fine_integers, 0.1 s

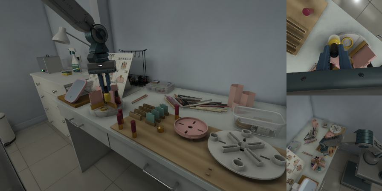R 538 143 153, 0 -1 -100, -63 78 -1, 15. Base. Camera 177 -368 349, 72 59 -37, 61 -79 -7
53789,14279,15321,10515,-29584,159,1539,0,0,0

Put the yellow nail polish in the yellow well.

54016,18588,13108,10550,-29603,97,40,-7,4,1
